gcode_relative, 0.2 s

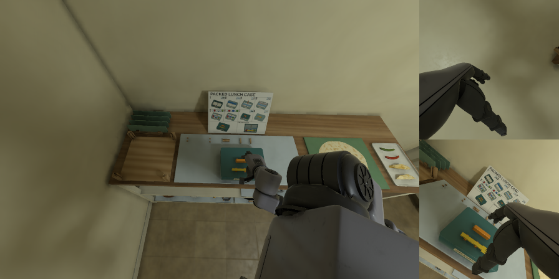R 150 -371 249, 3 -4 -100, 48 -87 5, 96, tips 15 -12 123, 26 106 124, 5 106 125, -11 40 66, -27 38 60. L 386 238 296, 52 30 -80, -83 -7 -56, 96, tips 15 12 123, 26 -105 124, 5 -106 125, -16 -106 122, -40 -102 103. Base. Camera 191 -60 953, 23 -45 -86, -89 -46 0

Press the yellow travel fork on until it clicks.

M2
